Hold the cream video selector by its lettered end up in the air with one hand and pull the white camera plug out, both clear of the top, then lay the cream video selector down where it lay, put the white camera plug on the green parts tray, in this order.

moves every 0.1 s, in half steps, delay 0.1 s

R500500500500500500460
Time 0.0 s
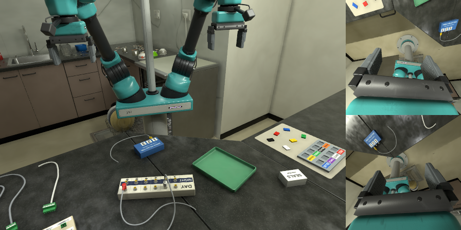C528 R422539409499600500402499481094 L543537435500600500402500481094

R504502498500498500460 L498506494498504500500
R508506494498496500460 L495514486496508502500
R519516489494494498460 L488528469494516504500
R527524484490490495460 L483542455490526507500
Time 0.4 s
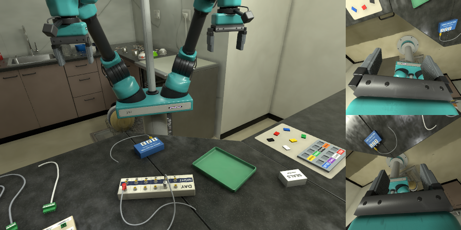C528 R423540409500600499402499479070 L543539433499600498401499486094

R537530476488484495460 L479552445488532507500
R544536472486482495467 L477552443488534507500
R548540471486480495500 L473556440485536509500
R548538471486480495500 L475554442485536509500
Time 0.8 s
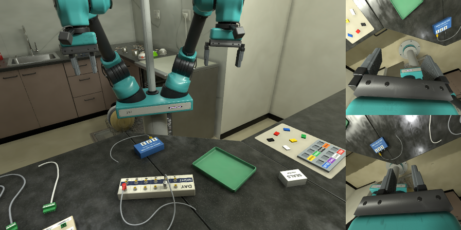C528 R432547403504599490406500467034 L538550421492599490401493511094

R548540471484480495500 L477554443485534509500
R548540471484480493500 L475556440485534509500
R550538471484480493500 L475556442486534507500
R550540471484480495500 L475556440486536507500
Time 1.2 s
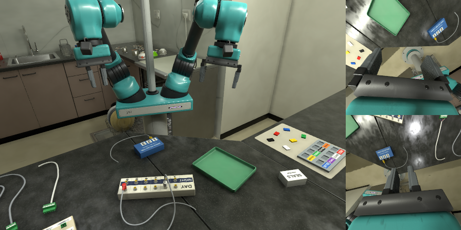C528 R442555397510598480412500453023 L533562408482597483408489537094

R548538473484480495500 L475552444485534509500
R550540471484480493500 L475554442485534509500
R550540469484480493500 L475556442485534509500
R548538471486482493500 L475554444485534509500
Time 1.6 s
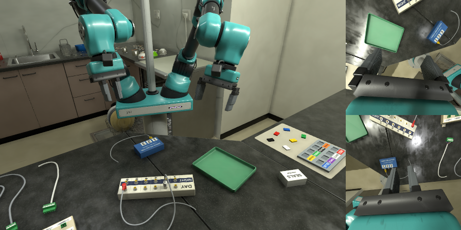C528 R453564391518594472420497440023 L527574395471594480422489561094

R548538473486482495500 L475554444485534509500
R550538471484480495500 L477554445486534507500
R548538471484480493500 L477554445486534507500
R548540471484480493500 L475554444485536509500
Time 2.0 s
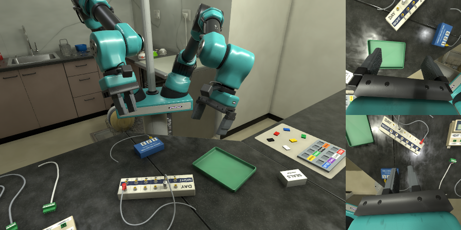C528 R464573384526590465429493429023 L522586383460589479441493580094

R548540473484480495500 L473556446487536509500
R550538473484480495500 L473558446487534509500
R546534475486482495500 L469556452485532509500
R539532476488484495500 L462560458486532507500
